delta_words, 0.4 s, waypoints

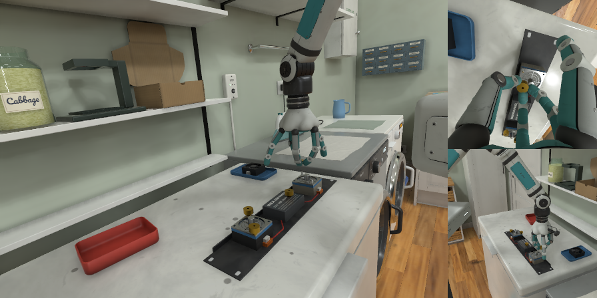R 194 224 682, 0 100 0, 15 0 -99, 17, tips 0 -17 146, 88 -29 145, 11 13 146, -8 13 145, -89 -29 145. Base. Camera 313, -3 24 97, 99 11 0

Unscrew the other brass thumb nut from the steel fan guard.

R left 52 up 4 near 78 cw 32 close 15t501515491i501500500m492487492r505492496l500500500
